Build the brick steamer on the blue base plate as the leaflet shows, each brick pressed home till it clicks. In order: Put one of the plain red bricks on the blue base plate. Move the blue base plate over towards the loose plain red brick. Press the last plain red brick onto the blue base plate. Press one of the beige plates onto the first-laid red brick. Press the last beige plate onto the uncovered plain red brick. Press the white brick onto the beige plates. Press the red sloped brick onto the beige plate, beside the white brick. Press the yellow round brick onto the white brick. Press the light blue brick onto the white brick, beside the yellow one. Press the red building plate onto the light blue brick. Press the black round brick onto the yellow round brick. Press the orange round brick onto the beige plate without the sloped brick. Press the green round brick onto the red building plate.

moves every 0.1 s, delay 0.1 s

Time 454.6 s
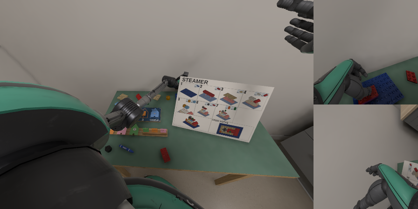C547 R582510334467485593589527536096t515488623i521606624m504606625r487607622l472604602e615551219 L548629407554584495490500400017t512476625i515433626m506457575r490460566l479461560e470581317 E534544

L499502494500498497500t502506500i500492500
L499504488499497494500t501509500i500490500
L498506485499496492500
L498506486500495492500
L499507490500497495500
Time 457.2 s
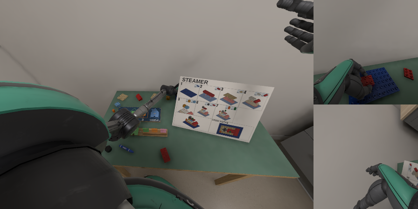C547 R582510334467485593589527536096t515488623i521606624m504606625r487607622l472604602e615551219 L548636401564577498497500400013t515473624i516433625m506456571r490460563l479461556e466588310 E534544

L497491501m500500497r500500497l500500498
L497491501m500500497r500499497l500500498
L498494500
Lm500500497r500499498l500499498
L500499500
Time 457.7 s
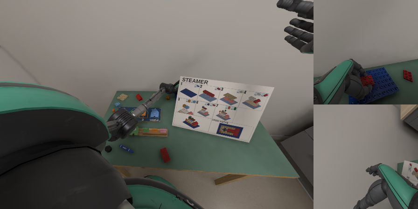C547 R582510334467485593589527536096t515488623i521606624m504606625r487607622l472604602e615551219 L547632402564577498497500400013t515473624i515433625m506456566r490459558l478460553e464589310 E534544

hold
Lm500499498r500499499l500499499
hold
L497497501500501500500
L488492504500504500500r500499499
L477486507500509500500
L464483507500514499500
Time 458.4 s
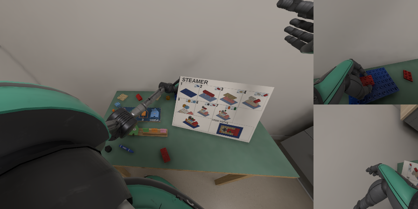C547 R582510334467485593589527536096t515488623i521606624m504606625r487607622l472604602e615551219 L545631402564577497495500400014t515473624i515433625m506455563r490458557l478458551e462588311 E534544

L456480504500517499500
L454478496500519499500
L456477488499520500500
L457476482500520500500
L457477479500520499500
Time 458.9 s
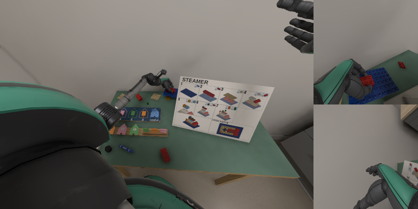C547 R582510334466485593589527536096t515488623i521606624m504606625r487607622l472604602e615551218 L523621401560577478465500406014t515473624i515433625m506455563r490458556l478458551e445584315 E534544

L457477477499520499500
L458476475499520500500
L459476473499519500500
L462477469499519500500
L466479463499517500500
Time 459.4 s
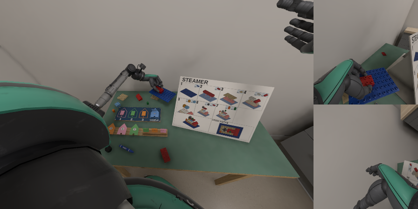C547 R582510334466485593589527536096t515488623i521606624m504606625r487607622l472604602e615551219 L500609388549577459435500424014t515473624i515433625m506455563r490458556l478458551e429580313 E534544

L474481458499514500500
L486486451499509500500
L498491447
L511498447499499500500
L521502449499494500500
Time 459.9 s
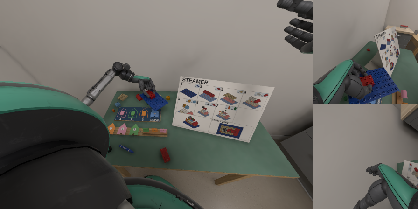C547 R582510334466485593589527536096t515488623i521606624m504606625r487607622l472604602e615551219 L489600365540577450421501438014t515473624i515433625m506455563r490458556l478458551e413579302 E534544

L527506451499491500500
L531508454499489500500
L535510457499487500500
L537511459500486499500
L538512461500485499500
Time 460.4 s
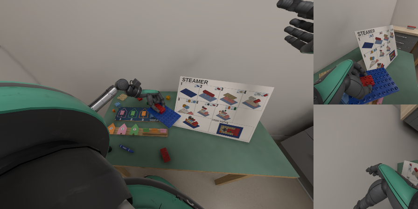C547 R582510334467485593589527536096t515488623i521606624m504606625r487607622l472604602e615551219 L504604340547577457433500426014t515473624i515433625m506455563r490458556l478458551e407585283 E534544

L539513463500485500500
L540514464500485500500
L539515465500484500500
L538519466500484500500
L537523468500485500500
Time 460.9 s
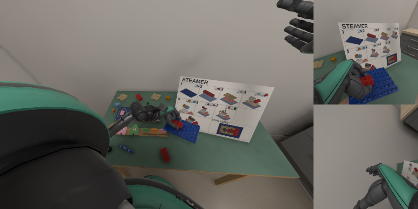C547 R582510334467485593589527536096t515488623i521606624m504606625r487607622l472604602e615551219 L525611320558576472456500410014t515473624i515433625m506455563r490458556l478458551e417596267 E534544

L534530470500486500500
L528535475501489501500e523504468
L517537484501493501500e504500494
L507535493e497500503
L501529499500499500500e498500500
